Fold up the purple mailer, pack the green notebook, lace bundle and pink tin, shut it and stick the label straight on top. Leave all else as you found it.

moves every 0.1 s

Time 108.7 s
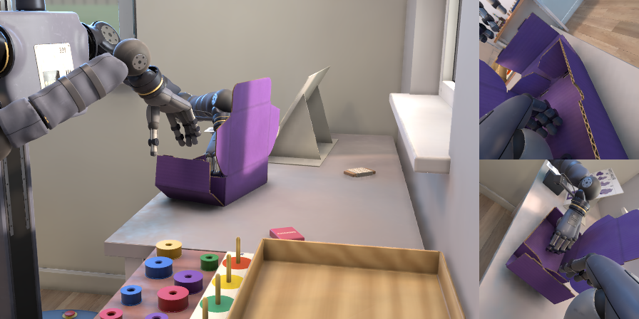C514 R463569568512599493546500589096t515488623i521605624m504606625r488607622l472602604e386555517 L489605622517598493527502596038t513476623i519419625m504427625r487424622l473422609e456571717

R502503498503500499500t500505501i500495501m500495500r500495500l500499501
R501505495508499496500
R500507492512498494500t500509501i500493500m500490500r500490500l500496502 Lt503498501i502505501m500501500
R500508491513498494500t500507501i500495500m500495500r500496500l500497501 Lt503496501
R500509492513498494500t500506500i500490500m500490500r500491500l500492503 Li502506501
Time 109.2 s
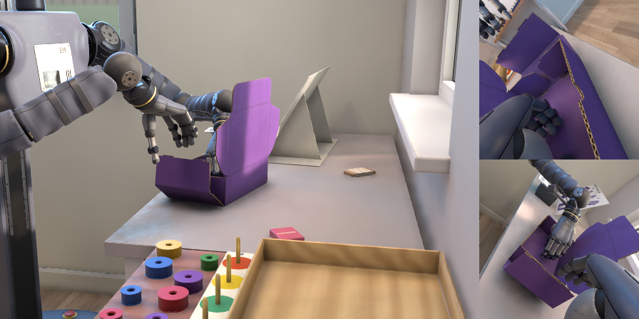C514 R462571566520598509543483589085t515497624i521597625m504597625r488598622l472598606e378561516 L489605622517598493527502596038t513476623i519419625m504427625r487424622l473422609e456571717

R500509494513498494500t500505500i500494500m500495500r500496500 Lt503497500i502505500
R501510494511498494500t500504500i500495500m500495500r500490500l500493503 Lt503499500i502504500m500499500
R502513494509498496500t500505500i500495500m500495500r500496500 Lt503501500
R502518497506499498500t500505500m500495500r500496500 Lt503502500i502503500
R503522501t500505500m500496500r500498500 Lt503501501
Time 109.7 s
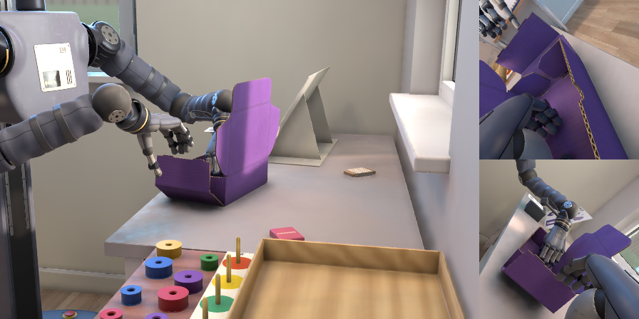C514 R462577564529592528538462585068t515504624i521587625m504588625r488589622l472589609e369568518 L489605622517598493527502596039t513476623i519419624m504426625r487424622l473422609e456571717

R504524503t500508500i500496500 Lt503498501i502504501
R504525503500500500500t500502500i500499500 Lt503497501i502505501m500501500
R504524503i500501500 Lt503496500i502506501
R504525503 Lt503497500
R504520502 Lt503499500i502505500
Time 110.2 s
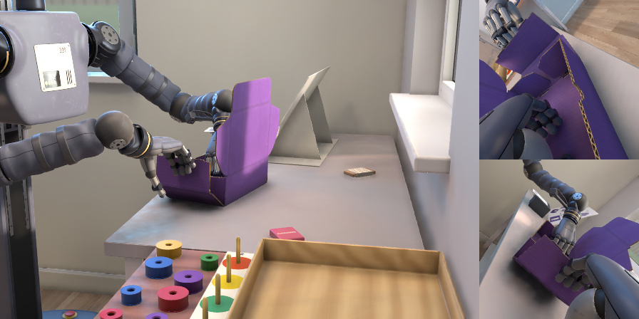C514 R463590566529591528538462584063t515508624i521586625m504587625r488587622l472589609e368573521 L489605622517598493527502596038t513476623i519419625m504427625r487424622l473422609e456571717

R503511501t500499500 Lt503500500i502504500m500499500
Lt503502501i502503500
Lt503501501
Lt503498501i502505501
Lt503497500m500501500
R503501500 Lt503496500
R506500506505499498500 Lt503497500
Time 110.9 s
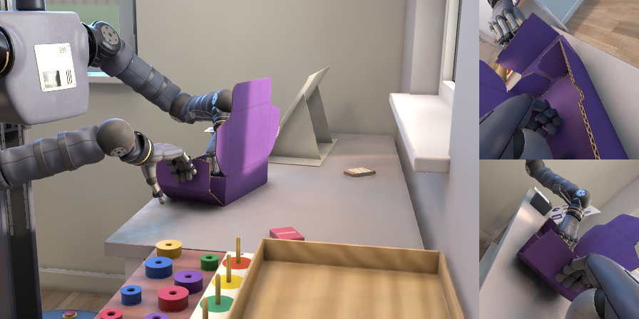C514 R463592566529591528538462584064t515508624i521586625m504587625r488587622l472589609e367574522 L489605622517598493527502596038t513476623i519419625m504427625r487424622l473422609e456571717

R510499512510498495500 Lt503499500i502504500
R512499515512498494500 Lt503500500m500499500
R513498516512498494500 Lt503501501i502503500
R513499517512499495500 Lt503500501i502504501
R513500517511499495500i500499500m500499500l500499500 Lt503498501i502505501m500501500
